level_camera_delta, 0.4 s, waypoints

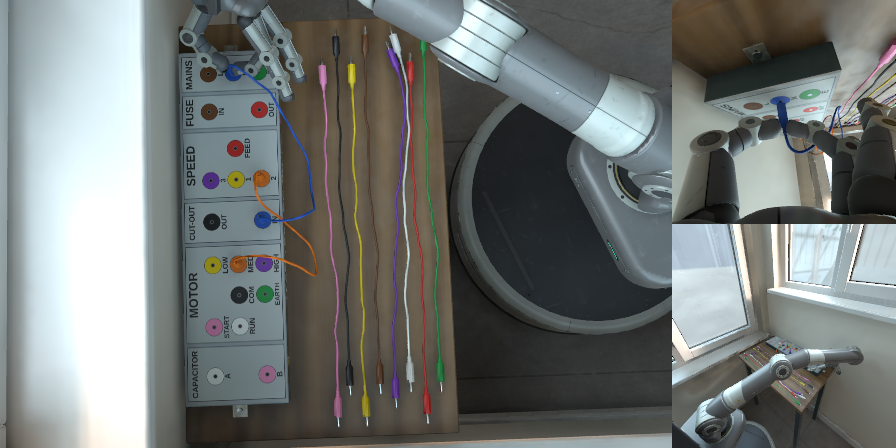R -181 1300 394, -7 71 -70, 96 -15 -24, 5, tips 0 -16 158, 30 103 173, 0 12 161, -30 103 173. Base. Camera 1373, -1 99 12, 100 1 0

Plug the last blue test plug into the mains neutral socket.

R501520500500500499495t500522485i500496503m500466473r500496503 B500500500
